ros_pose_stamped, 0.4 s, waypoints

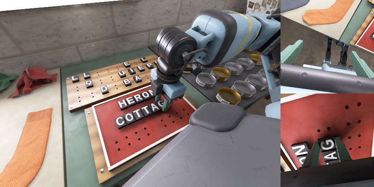R 364 -263 844, 0 0 -100, -98 19 0, 37. L 378 210 1134, 0 0 -100, 0 -100 0, 110. Base. Head -38 48. Camera 216 -48 1172, 53 -41 -74, -61 -79 0
right_pose: {position: {x: 0.3636, y: -0.2626, z: 0.8440}, orientation: {x: -0.635, y: 0.773, z: 0.000, w: 0.000}}
right_gripper: {position: 0.0368}
left_pose: {position: {x: 0.3775, y: 0.2100, z: 1.1339}, orientation: {x: 1.000, y: 0.000, z: 0.000, w: 0.001}}
left_gripper: {position: 0.1100}
base: {forward: 0.0000, left: 0.0000, turn_left: 0.000}
head: {pan: -0.662, tilt: 0.838}

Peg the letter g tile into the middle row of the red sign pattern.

right_pose: {position: {x: 0.3631, y: -0.2631, z: 0.8446}, orientation: {x: -0.635, y: 0.773, z: 0.000, w: 0.000}}
right_gripper: {position: 0.0522}
left_pose: {position: {x: 0.3778, y: 0.2098, z: 1.1339}, orientation: {x: 1.000, y: 0.000, z: 0.000, w: 0.001}}
base: {forward: -0.0002, left: -0.0001, turn_left: 0.000}
